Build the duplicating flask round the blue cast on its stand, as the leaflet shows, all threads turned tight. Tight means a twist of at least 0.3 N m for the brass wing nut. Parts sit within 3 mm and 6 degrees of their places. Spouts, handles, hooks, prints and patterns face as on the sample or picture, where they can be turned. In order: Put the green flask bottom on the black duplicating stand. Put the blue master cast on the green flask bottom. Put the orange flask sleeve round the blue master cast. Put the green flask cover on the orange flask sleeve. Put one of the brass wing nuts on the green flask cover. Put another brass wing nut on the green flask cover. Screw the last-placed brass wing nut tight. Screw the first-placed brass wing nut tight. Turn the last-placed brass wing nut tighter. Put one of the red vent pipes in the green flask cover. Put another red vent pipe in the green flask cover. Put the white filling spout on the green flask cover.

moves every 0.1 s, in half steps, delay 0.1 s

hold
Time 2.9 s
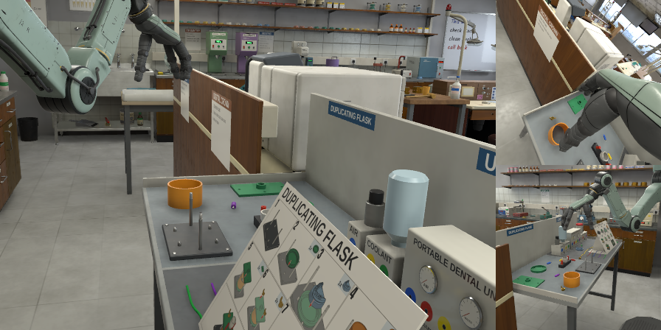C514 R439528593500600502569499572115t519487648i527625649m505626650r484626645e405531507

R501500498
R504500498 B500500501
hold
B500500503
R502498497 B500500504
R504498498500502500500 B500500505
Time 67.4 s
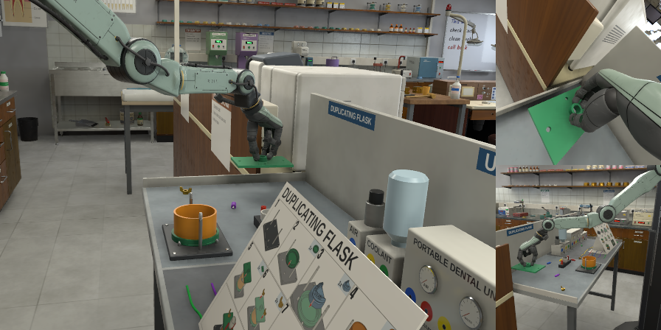C514 R513588614500600500575500567023t520536648i531578650m507578649r486551568e433519530

R475486447500524500500t501521493r500501499
R475486442499526502500
R472484432497530500500
R465482421497536500500
R462486416499538502500
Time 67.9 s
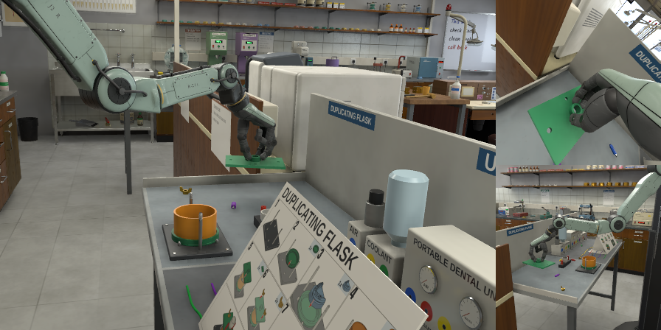C514 R506584599500600500588500547023t519536648i531578650m507578649r486552567e423531521

R463488415500538500500
R464492413497538500500
R465494416497538500500
R465496416497538500500
R464500413497538500500
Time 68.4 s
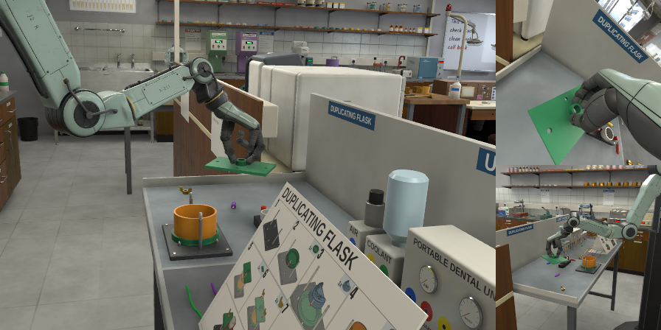C514 R495582573501600501600499509023t519536648i531578650m507578649r486552567e406544505

R466500414499538502500
R465500416498540503500
R465500416496540502500
R466502414497538500500
R464504413497538500500
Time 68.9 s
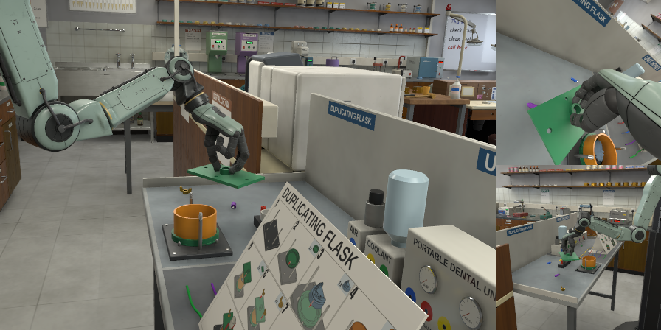C514 R485582550501600501596500472023t519536648i531578650m507578649r486552567e396549495

R464504413497538500500
R463506415499538502500
R465508416499538502500
R466508417497538500500
R469508424496536502500
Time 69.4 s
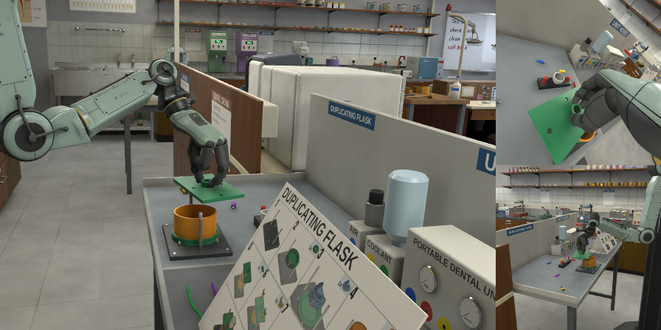C514 R475584526501600500580500440023t519536648i531578650m507578649r486552567e387551485

R476506440499528502500
R484504459499518502500
R492502478497510500500
hold
hold
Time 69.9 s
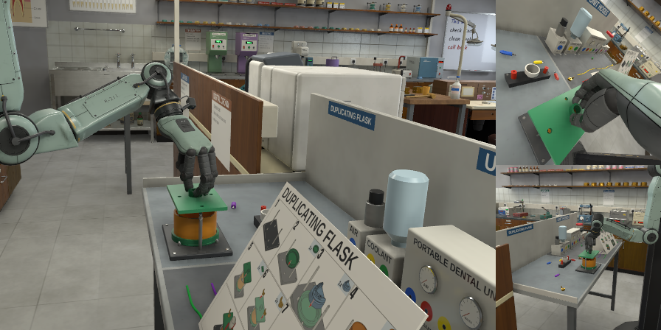C514 R471585517501600500570499428023t519536648i531578650m507578649r486552567e384551482

hold
hold
R500506500497504500500
R502512501496506502500
R502514501497504500500
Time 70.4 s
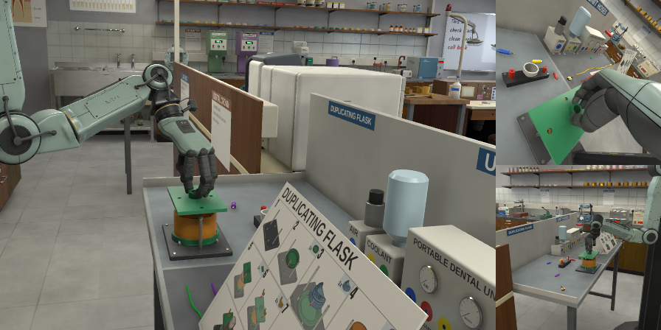C514 R471586517500600498568499427023t519536648i531578650m507578649r486552567e385551482

R502516501
R499516502500500500500
R497516500
R498514499
R500512500t503521493i498488496m501489495
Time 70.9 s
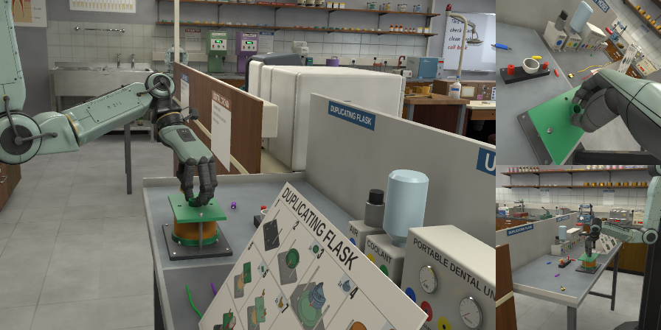C514 R472592517500600497567498426023t519536648i531578650m507578649r486552567e385551482

R500508500
hold
hold
hold
hold
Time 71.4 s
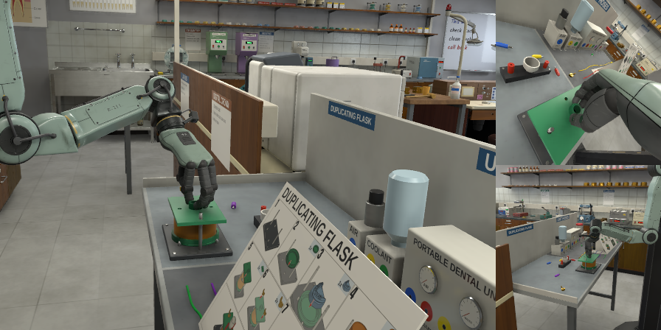C514 R472593517500600497567498426023t519536648i531578649m509578649r486552567e384551482

Rt502511497i499494498m500495498
Rt501500500i500500501m500499500
Rt500499500i500501500m500501500
hold
R500502500t500499500i500501500m500501500
Ri500501500m500501500
Rt500495500i500505500m500505500r500500501
Rt500494500i500505500m500506500r500498506
Rt500494500m500504500
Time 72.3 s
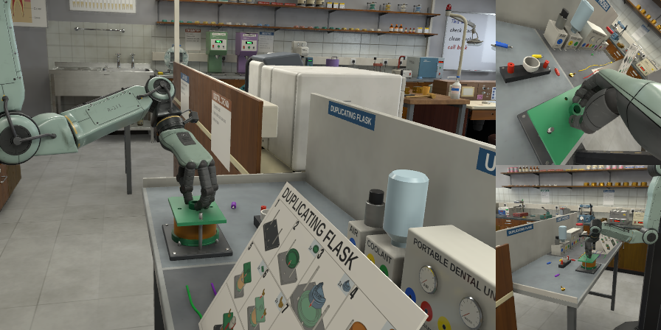C514 R472593517500600497567498426034t519530648i531583650m509584649r486551569e384551482

Rt500496500i500501500m500501500r500499506
Rr500499506
Rr500499506
Rt500500501r500499505
hold
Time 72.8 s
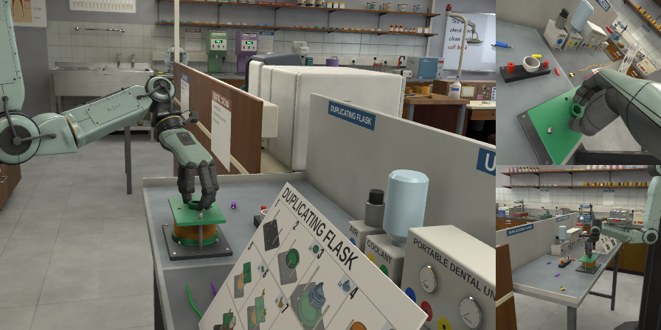C514 R472593517500600497567498426039t519527648i531584650m509585649r487549578e384551482

hold
R500486500t501501500
R500470500
R500468500
R500476500
R500488500
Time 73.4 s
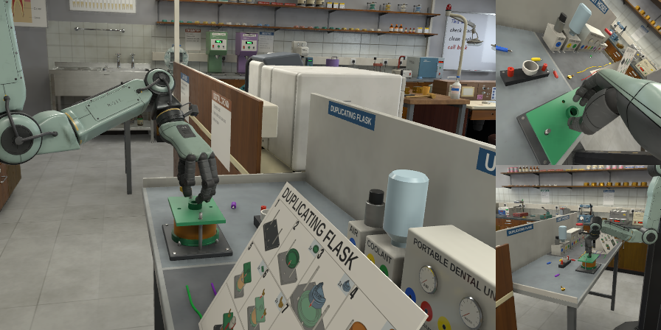C514 R472587517500600497567498426038t520528649i531584650m509585649r487549580e385551483

hold
hold
Ri500501500
Rt500495501i499506502m499495498
Rt499483502i496519503m498481485
Rt500471501i493529501m498472465
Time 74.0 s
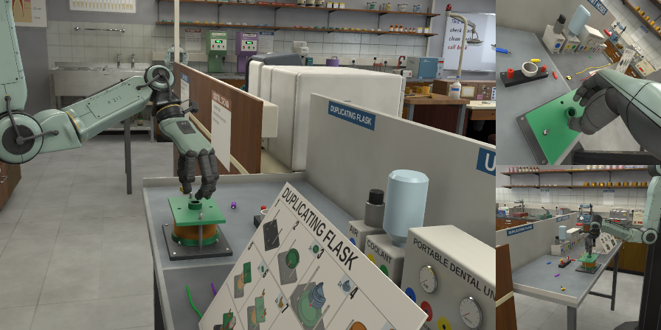C514 R472586517500600497567498426041t520526649i530588651m508582648r487549580e385551483

Rt500468498i494532497m500474448
Rt501474497i493522496m501486461
Ri495511497
Rt500494499m501499493
Rm500500495
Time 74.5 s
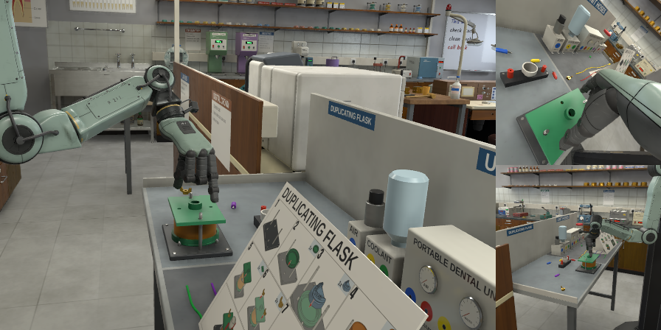C514 R472586517500600497567498426082t520487647i520624649m508552594r487549580e385551483

R500498503t500506501i500498500
R498498516500492500500t500510501i500495501
R495500532500480500500t500511501i500492501
R493500548502472501500t500511500i500491501
R491500557502468501500t500511500i500489501
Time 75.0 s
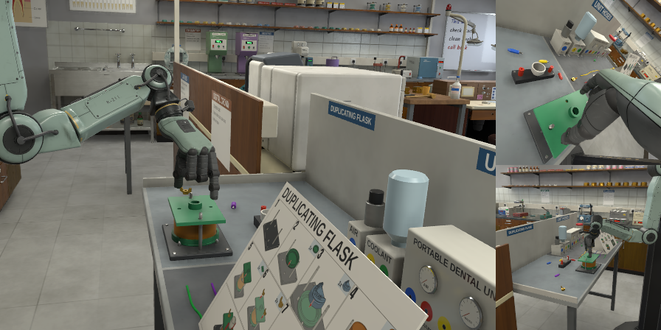C514 R471586523500600497576499435065t520499649i520616650m508552590r487549580e385551483

R491500559502464501500t499511500i499489500
R491500559502464501500t500509497i500489500
R491500559502464501500t500510490i500490494
R493500561502464501500t502511484i501490489
R493500561503464500500t501508486i501490484
